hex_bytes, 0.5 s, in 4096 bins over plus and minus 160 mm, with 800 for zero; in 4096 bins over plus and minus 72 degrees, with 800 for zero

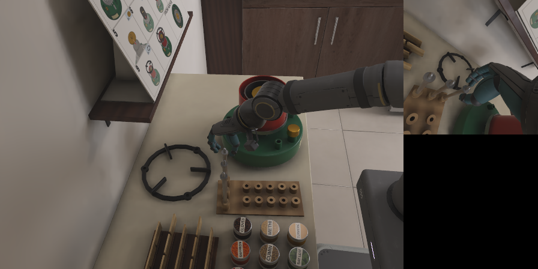R 4 619 544, 0 100 0, -88 0 48, 29, tips 13 19 104, 20 60 105, 5 60 105. Base. Camera 775, -6 71 70, 100 9 0

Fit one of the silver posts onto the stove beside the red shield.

802801813800800800B9F7FE8368008007CC8008007CC800800800800
